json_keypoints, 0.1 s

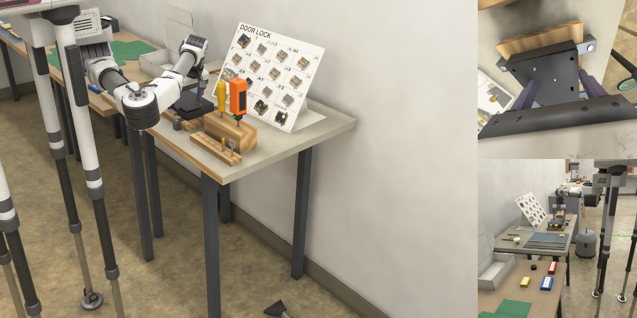R 511 -107 955, 0 29 -96, -100 -1 0, 80. Base. Camera -352 -1497 1691, 53 68 -51, 79 -62 0
{"arm": {"points": [510.7, -142.4, 1070.0, 560.8, -106.6, 955.4, 460.7, -108.0, 955.0]}, "base": [0.0, 0.0, 0.000]}

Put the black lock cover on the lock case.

{"arm": {"points": [510.8, -141.5, 1069.3, 567.5, -105.4, 954.5, 452.4, -107.2, 954.7]}, "base": [-0.2, -0.2, 0.000]}
